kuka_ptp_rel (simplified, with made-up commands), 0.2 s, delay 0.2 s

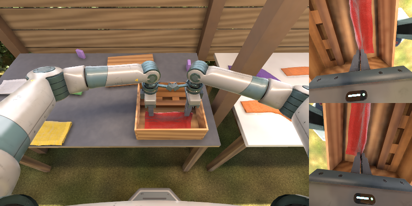R joints 60 35 -79 101 69 -90 -26, 544 -167 86, -10 1 -100, 100 0 -10, 4. L joints 67 17 -90 92 -107 85 -14, 544 17 86, -10 0 -100, -100 0 10, 4. Torso joints 841. Base. Head 0 54. Camera 130 -1 756, 58 0 -81, 0 -100 0

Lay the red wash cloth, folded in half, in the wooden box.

R: PTP_REL {A1 -0.41, A2 -1.20, A3 -0.10, A4 -3.82, A5 0.06, A6 0.99, A7 -2.48}
R: GRIP(0.0)
L: PTP_REL {A1 -0.61, A2 -1.17, A3 -0.13, A4 -4.06, A5 0.28, A6 -0.88, A7 -2.77}
L: GRIP(2.6)
